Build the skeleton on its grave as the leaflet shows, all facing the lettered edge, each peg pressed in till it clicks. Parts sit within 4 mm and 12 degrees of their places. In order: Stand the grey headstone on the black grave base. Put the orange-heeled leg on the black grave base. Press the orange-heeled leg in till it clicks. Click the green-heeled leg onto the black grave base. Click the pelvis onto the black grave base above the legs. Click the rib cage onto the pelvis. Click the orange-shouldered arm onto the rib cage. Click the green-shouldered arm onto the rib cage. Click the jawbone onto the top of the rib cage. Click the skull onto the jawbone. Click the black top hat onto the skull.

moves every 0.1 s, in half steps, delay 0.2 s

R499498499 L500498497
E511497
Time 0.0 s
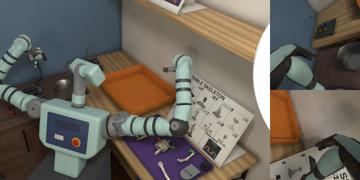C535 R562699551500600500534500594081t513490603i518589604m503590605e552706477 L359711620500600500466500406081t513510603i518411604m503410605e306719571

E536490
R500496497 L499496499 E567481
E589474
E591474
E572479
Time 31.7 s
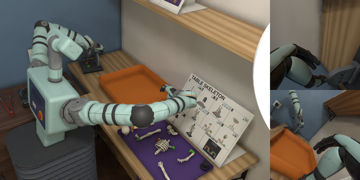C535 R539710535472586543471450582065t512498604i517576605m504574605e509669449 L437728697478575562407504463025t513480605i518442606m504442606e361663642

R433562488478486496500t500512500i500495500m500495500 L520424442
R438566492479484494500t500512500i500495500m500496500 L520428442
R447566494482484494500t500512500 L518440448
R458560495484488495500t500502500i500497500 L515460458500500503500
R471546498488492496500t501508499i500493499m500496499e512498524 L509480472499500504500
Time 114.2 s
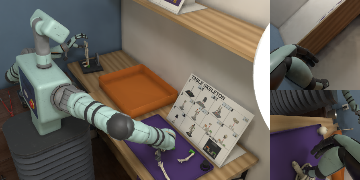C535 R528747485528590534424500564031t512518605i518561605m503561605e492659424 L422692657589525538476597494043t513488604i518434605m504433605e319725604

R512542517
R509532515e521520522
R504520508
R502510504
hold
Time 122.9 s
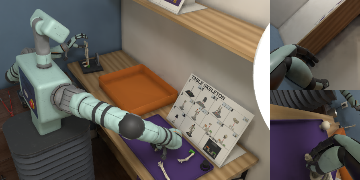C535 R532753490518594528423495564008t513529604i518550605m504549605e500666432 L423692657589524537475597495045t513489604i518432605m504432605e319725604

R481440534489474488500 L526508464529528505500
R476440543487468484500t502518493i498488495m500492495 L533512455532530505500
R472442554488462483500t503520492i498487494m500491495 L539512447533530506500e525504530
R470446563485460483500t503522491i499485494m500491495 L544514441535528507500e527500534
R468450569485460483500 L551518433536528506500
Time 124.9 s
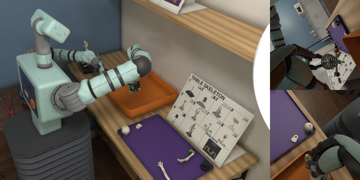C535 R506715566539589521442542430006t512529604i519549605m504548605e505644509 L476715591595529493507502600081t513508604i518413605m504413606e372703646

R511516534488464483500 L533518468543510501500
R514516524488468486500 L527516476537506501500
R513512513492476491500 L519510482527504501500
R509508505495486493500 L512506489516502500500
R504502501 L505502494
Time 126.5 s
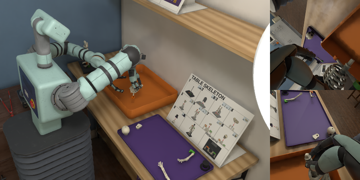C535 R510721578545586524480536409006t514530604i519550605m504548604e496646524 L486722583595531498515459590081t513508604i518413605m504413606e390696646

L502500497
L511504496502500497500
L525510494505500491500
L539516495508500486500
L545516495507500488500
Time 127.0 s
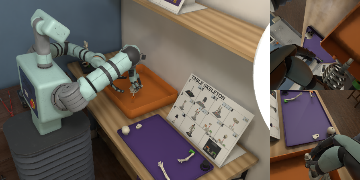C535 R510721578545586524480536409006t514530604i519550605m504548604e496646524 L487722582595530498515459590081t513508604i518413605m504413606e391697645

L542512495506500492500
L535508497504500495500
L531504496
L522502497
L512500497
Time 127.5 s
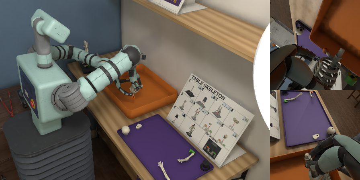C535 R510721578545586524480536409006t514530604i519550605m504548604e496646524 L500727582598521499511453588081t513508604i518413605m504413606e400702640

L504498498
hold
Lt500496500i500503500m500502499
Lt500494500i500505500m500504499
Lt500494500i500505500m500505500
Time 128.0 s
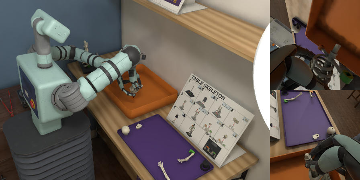C535 R510721578545586524480536409006t514530604i519550605m504548604e496646524 L503727582598521499511453588080t513507604i518414605m504414605e402702640

Lt500495500i500505500m500506500
Lt500494500i500505500m500506500
Lt500494500i500505500m500505500
Lt500494500i500505500m500505500
Lt500499500i500501500m500505500
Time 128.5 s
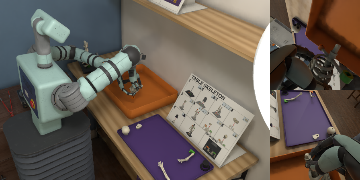C535 R510721578545586524480536409006t514530604i519550605m504548604e496646524 L503727582598521499511453588064t513498604i518422605m504422605e402702640

Rt502522491i498485493 Lt500495500i500503500m500501500
Lt501487500i499508500m500503500
Lt501480499i499512500m500505500
Lt501479499i499513500m500507500
Lt501479498i499515500m500509500
hold
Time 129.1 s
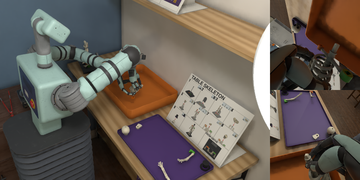C535 R510721578545586524480536409006t513529604i519549605m504547604e496646524 L503727582598521499511453588057t513494605i518425605m503424605e402702640

Lt500480498
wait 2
Rt501512496i498493497m500496498
Rt499500500i500499500m500499500
Rt500499500i500501500m500501500
Rt500499500i501501500m500502500
Rt500499500i500502500m500503500
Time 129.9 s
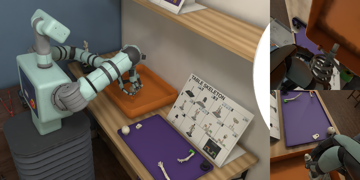C535 R510721578545586524480536409008t513528605i518550605m504547604e496646524 L503727582598521499511453588057t513494605i518426605m503424605e402702640

Rt500498500i500502500m500504500
Rt500491500i500508500m500509501
Rt500490499i499509500m500510501
Rt500493500m500508501
hold
hold
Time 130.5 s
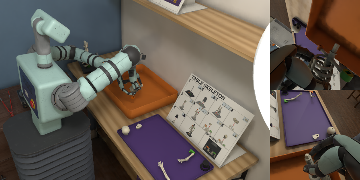C535 R510721578545586524480536409027t513518605i518559605m504558605e496646524 L503727582598521499511453588057t513494605i518426605m503424605e402702640

Rt500501500 Lt499479498m501508499
R497494498
R495490496
R491480493
R483466486
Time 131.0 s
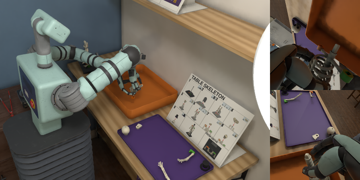C535 R510720578545586524480536409030t513518605i518561605m504561605e496645524 L503727582598521499511453588057t512494605i518426605m503424605e402702640

R480456484502504501500 L494494501501500498500
R478450483501510506500 L485488506505502497500e490486510
R484450482503520510500 L475482516510506490500e478476518
R495458483506530515500 L465476528517510485500e460470525
R506468482506538518500 L453474540525512479500e445464528
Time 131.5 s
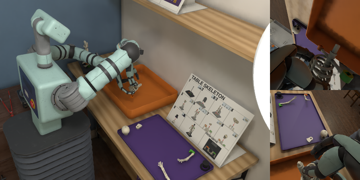C535 R505710574544587523474537411030t513518605i518561605m504561605e496639520 L501726583598518498511450586057t512494605i518426605m503424605e400701641

R515472478507542521500 L448472546530512472500e434458529
R521474476508542522500 L443470552532510469500e426454526
R525476474507542521500 L438468558535508469500
R530476472505542522500 L436468562536506470500
R534478470507540521500 L435468566535504472500
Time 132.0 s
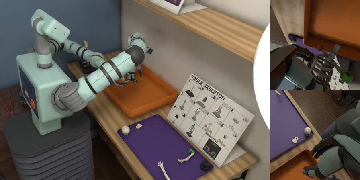C535 R509701568533593513433533433030t513518605i518561605m504561605e502639510 L485717598599493489502426567057t512494605i518426605m503424605e379687650

R538478469505540519500 L434468567535500475500
R542480467504540521500 L434468567535498475500
R545480466504540521500 L434468567536496477500
R546482465505540519500 L435466569537494479500
R546484465507540521500 L434468570539492483500
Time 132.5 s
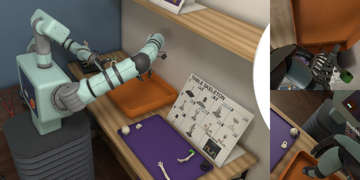C535 R520696560517598508408519467030t513518605i518561605m504561605e508642499 L467708618595474483481409538057t512494605i518426605m503424605e356667649

R547484463505540522500 L433468572541490484500
R549486464505540522500 L434470573541488484500
R551488464505540522500 L433470575543488488500
R551490464505540522500 L435470576543486491500
R549494464505540522500 L437470573543484494500
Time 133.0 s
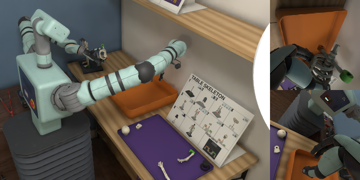C535 R533692550499599511400499506030t513518605i518561605m504561605e512648491 L448700639592466480465406498057t512494605i518426605m503424605e337655639

R546496468505540522500 L438472571545484498500t502479497
R545498469506542525500 L441474568544482499500
R542502470507542523500 L443476565544482502500
R537506473507540521500 L445478566545482505500
R531508476507538523500 L448480563544480509500
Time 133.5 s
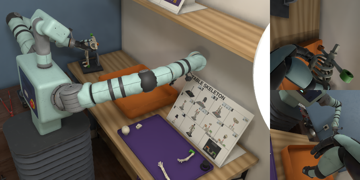C535 R545692542483596520413475543030t513518605i518561605m504561605e514656486 L432693660594473481467418454056t513494604i518426605m503424605e327647629

R526510480508538522500 L450482560544480512500e482498481
R521516483509538520500 L454484558543480514500
R514520488509536520500 L458486553542480518500
R508518493508528516500 L463488550539478521500
R504514495507518511500e500508477 L467490545538478523500
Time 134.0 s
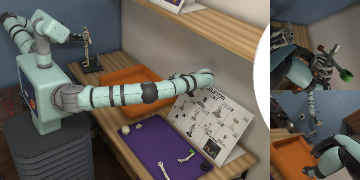C535 R552695538473590534438457566030t513518605i518561605m504561605e516662479 L420691676599489490485440422056t513494604i518426605m503424605e323645624

R501510498503510505500e500506490 L471494543539480525500
Re500506497 L475498541536480529500
L479502537534478532500
R497498498500500500500 L485504532532478533500
L492508527528480532500
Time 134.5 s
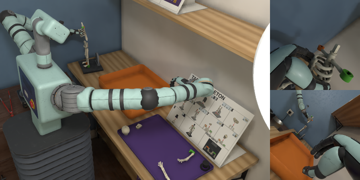C535 R553698538472587541450450571030t513518605i518561605m504561605e516665472 L412690690599513509513472405056t513494604i518426605m503424605e324642623

L497514523525480533500
L501518521519482528500
L504522518512488520500
L506520512508494512500
L505514507
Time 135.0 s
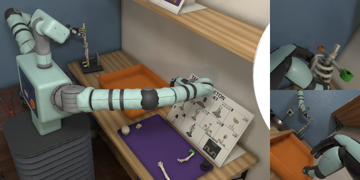C535 R553699538472587541451450571030t513518605i518561605m504561605e516665472 L411695698588536532533502406056t513494604i518426605m503424605e330640627

R497496498 L502506501
hold
hold
hold
hold
Lt500480498i500513499
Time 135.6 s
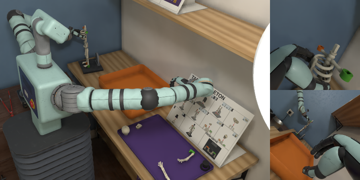C535 R553699538472587541451450571030t513518605i518561605m504561605e516665472 L412698700586538534535506406056t513494604i518426606m503424605e331644630

R497498500 L497496500
hold
R497498498
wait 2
L500498497500498497500
L500502497501498496500
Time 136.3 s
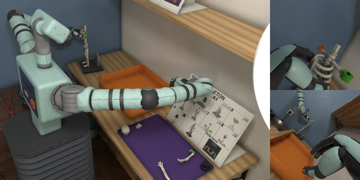C535 R553699538472587541450450571030t513518605i518561605m504561605e516665472 L412698700586538534535506406056t512494604i519427605m503424605e331644630

L500504497502500494500
L498502499501500493500
L498500499
L500498497501500498500
Lt502479498i499512500
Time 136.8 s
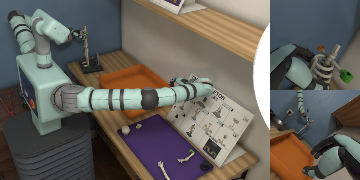C535 R553699538472587541451450571030t513518605i518561605m504561605e516665472 L412699700587534535536504407056t512494604i519427605m503424605e331645631

hold
hold
L497498498
L496502499
L497504500501498498500
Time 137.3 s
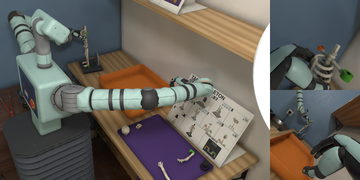C535 R553699538472587541451450571030t513518605i518561605m504561605e516665472 L412699700587533535536505407056t512494604i518426606m503424605e332646632

L498506499
L498506499500500500500
L498506499
L498504496
hold
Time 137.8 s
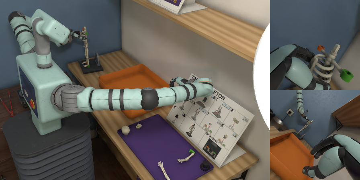C535 R553699538472587541451450571030t513518605i518561605m504561605e516665472 L412702701587533536536505407056t513494604i518426606m503424605e332647633

hold
hold
L498500499t502470495i498519498m501511498
L498504499t503465493i498522497m501513498
L498508499
L498510499t502465492i498522497
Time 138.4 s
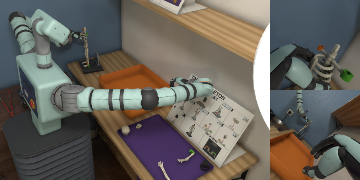C535 R553699538472587541451450571030t513518605i518561605m504561605e516665472 L412702700587533536536505407056t513494604i519427606m504425605e332647633

L500512500t500465492
L500514500
hold
hold
hold
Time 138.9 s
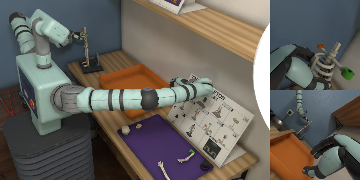C535 R553699538472587541451450571030t513518605i518561605m504561605e516665472 L412703700588532536536506407054t517492604i520426605m505425605e332649634

L499506502t497466492i497524497
L497500500
L497496500
L497494500
L496494499
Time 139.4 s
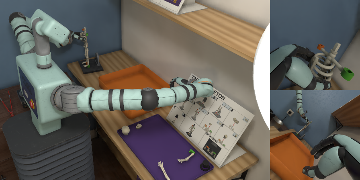C535 R553699538472587541451450571030t513518605i518561605m504561605e516665472 L412703700587533536536505407054t514493604i519427606m504425605e332648633

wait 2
Lt500474496i499517499m501510499
Lt500491500i499506500m500504500
Lt500501500i500499500m500499500
hold
Lt501500500i500498500m500498500
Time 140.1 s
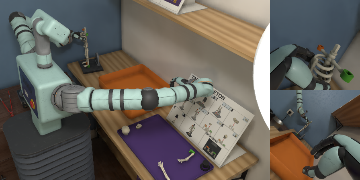C535 R553699538472587541451450571030t513518605i518561605m504561605e516665472 L412703700587533536536505407058t513495605i519426606m503424605e332647633

Lt500501500i500498500m500497500
Lt500505499i500494500m500494500
Lt500512499i499492500m500490500
Li499492500m500493500
Lt500504500i499497500m500498500
Rt500503500i500497500m500498500 Li500501500m500502500
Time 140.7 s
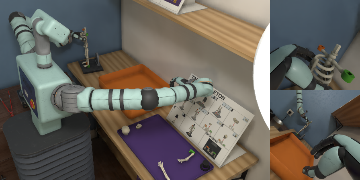C535 R553699538472587541451450571030t513518605i518561605m504561605e516665472 L412703700587533536536505407079t513507604i518416606m503414605e332647633

R496500492501498496500t500506499 L495494496t500497501i500502500m500503500
R495502481497494490500t500502500i500498500 L488490493
R485508460494488482500 L474482485
R476514443490484474500 L466474475502500497500
R463516430491478470500 L470472461503498492500
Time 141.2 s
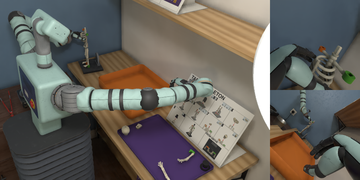C535 R552700534477590537444456570025t513521605i518558605m504559605e515663467 L409701699587533536536504407075t513505605i518417606m503417605e331644630

R452518426488474470500 L481476449504496488500
R444520425488474473500 L510486439504496485500
R440520427489472476500 L538498433504494485500
R437522428487468477500e463474437 L557506435503494490500
R439524426487466477500 L568508439501496493500
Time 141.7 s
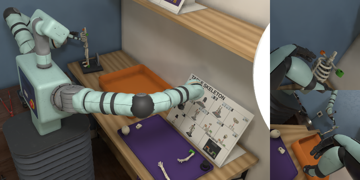C535 R539707514496597524420482557025t513520605i518558605m504559605e507656447 L409697684589522541541503409075t513505605i518417606m503417605e330641627

R446524424488464480500 L576510440
R457526422486460482500 L580510441498500499500
R475528422487458484500 L583508446497500500500
R494530421486458489500 L587506452498500503500e567584553
R514532422486458492500 L589504461498502506500e579576545
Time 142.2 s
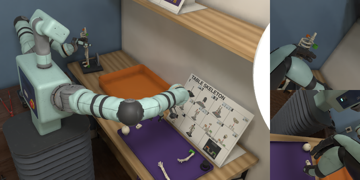C535 R527715493509599514404505526025t513520605i518558605m504559605e498653433 L430700668588520543543501410075t513505605i518417606m503417605e339661641

R531534422488456493500 L590500467498504509500
R542534421488456496500 L588496476498506509500
R548534420487456497500 L585494486498506509500
R549536422488456498500 L577490497500506510500
R546540426489458501500 L563488504500508510500
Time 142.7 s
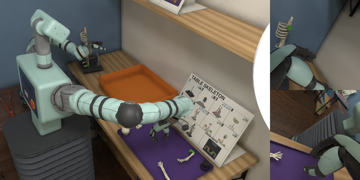C535 R534724473510599508401511488025t513520605i518558605m504559605e498654433 L453701660588527540541503409075t513505605i518417606m503417605e357676649

R537544427489460504500e525514530 L542490505
R527546430491462505500 L519492505499502502500
R513548442492466507500 L503494505
R503548454493472505500
R501534470496482502500
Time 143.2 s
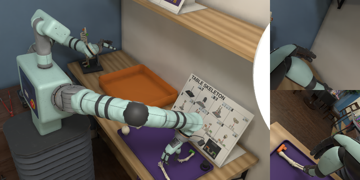C535 R544737453503600503412504452025t513520605i518558605m504559605e503658439 L467699660587533536537504407075t513505605i518417606m503417605e370680651

R498520486497492500500
hold
R497500500
hold
R497496500
